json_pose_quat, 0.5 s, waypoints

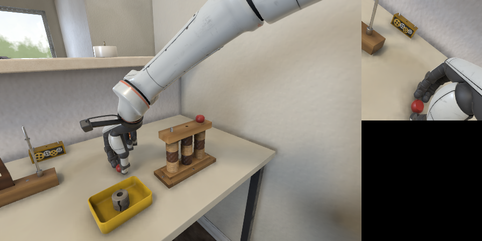R 682 122 23, 0 0 -100, 100 -2 0, 33, tips 21 39 176, 34 91 178, 9 94 178, -14 57 94, -30 55 85. Base. Camera 186 276 360, 72 -60 -36, -65 -76 -1
{"arm": {"position": [0.682, 0.122, 0.023], "rotation": [0.001, 0.713, 0.701, 0.001], "gripper": 0.033, "thumb": [0.021, 0.039, 0.176], "index": [0.034, 0.091, 0.178], "middle": [0.009, 0.094, 0.178], "ring": [-0.014, 0.057, 0.094], "little": [-0.030, 0.055, 0.085]}, "base": [0.000, 0.000, 0.000]}

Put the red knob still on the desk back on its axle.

{"arm": {"gripper": 0.020, "thumb": [0.021, 0.042, 0.176], "index": [0.034, 0.085, 0.177], "middle": [0.009, 0.086, 0.178]}}
